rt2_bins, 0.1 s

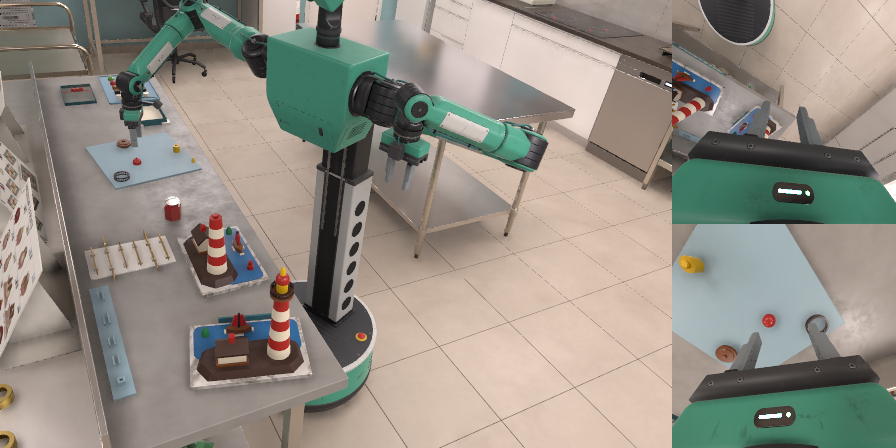R 330 -619 131, 0 1 -100, 71 71 1, 70. L 306 450 411, 0 -2 -100, 1 100 -2, 40. Base. Camera 1384 1017 1085, -68 -47 -56, -62 78 10

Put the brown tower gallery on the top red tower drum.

0 122 110 124 129 128 124 92 128 128 128 128 128 128 162 128 128 128
